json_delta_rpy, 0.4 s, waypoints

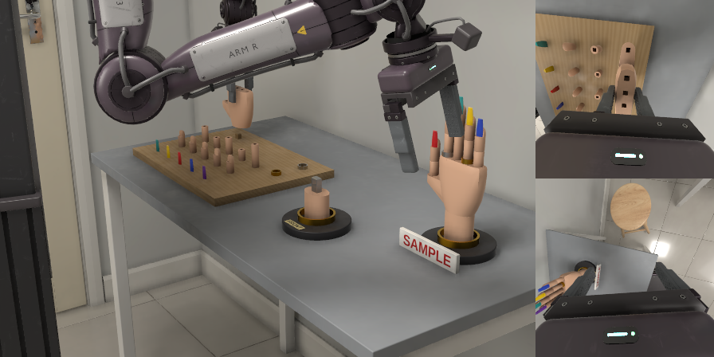R 449 -365 1025, 23 -8 -97, -85 -51 -16, 110. L 440 549 885, 0 0 -100, 97 24 0, 35. Base. Camera -64 -1261 1346, 28 90 -34, 95 -31 -2

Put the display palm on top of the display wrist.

{"right": {"position": {"x": 0.4, "y": -0.6, "z": -0.5}}, "left": {"position": {"x": -0.6, "y": -145.1, "z": 23.6}, "rotation": {"roll": -0.3, "pitch": 0.1, "yaw": -0.1}, "grip": 0.00}}
